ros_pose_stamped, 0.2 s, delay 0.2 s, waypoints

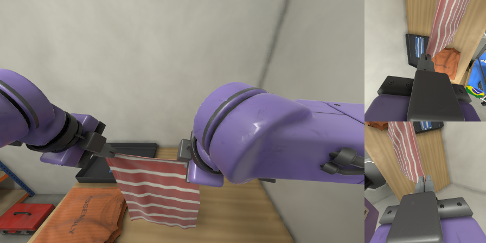R 349 -22 1335, 54 17 -82, 84 -14 53, 6. L 380 198 1338, 52 -9 -85, -83 14 -53, 2. Base. Head 0 30. Camera 141 0 1572, 87 0 -50, 0 -100 0
right_pose: {position: {x: 0.3489, y: -0.0223, z: 1.3350}, orientation: {x: 0.705, y: 0.643, z: 0.270, w: 0.128}}
right_gripper: {position: 0.0062}
left_pose: {position: {x: 0.3797, y: 0.1980, z: 1.3376}, orientation: {x: -0.619, y: 0.735, z: -0.213, w: 0.177}}
left_gripper: {position: 0.0020}
base: {forward: 0.0000, left: 0.0000, turn_left: 0.000}
head: {pan: 0.002, tilt: 0.525}

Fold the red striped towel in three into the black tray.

right_pose: {position: {x: 0.3488, y: -0.0224, z: 1.3343}, orientation: {x: 0.702, y: 0.646, z: 0.271, w: 0.127}}
right_gripper: {position: 0.0044}
left_pose: {position: {x: 0.3797, y: 0.1990, z: 1.3382}, orientation: {x: -0.618, y: 0.734, z: -0.215, w: 0.181}}
left_gripper: {position: 0.0000}
base: {forward: 0.0035, left: 0.0000, turn_left: 0.013}
